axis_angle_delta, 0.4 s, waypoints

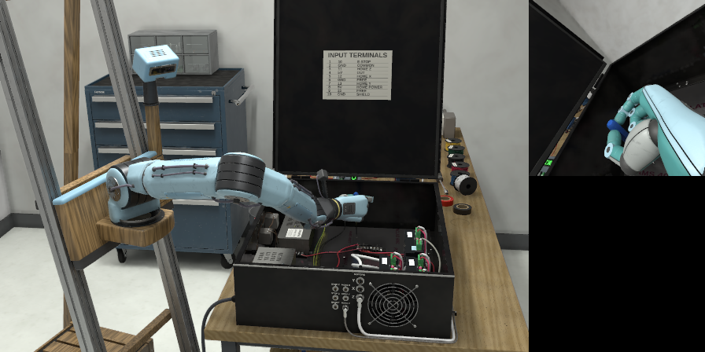R 740 352 869, -22 95 -23, 97 23 0, 3, tips 19 33 106, 19 58 108, 6 45 63, -10 43 56, -22 42 51. Camera 1310 -1494 1633, -40 85 -34, 91 42 -3

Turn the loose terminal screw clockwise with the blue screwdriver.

position: 0.0 -0.6 -0.8; rotation: -0.98 -0.22 0.01 26.5; gripper: 0.0; thumb: -0.1 0.3 -0.2; index: 0.0 -0.5 -0.2; middle: 0.0 0.0 0.0; ring: 0.0 0.0 0.0; little: 0.1 -0.1 0.1
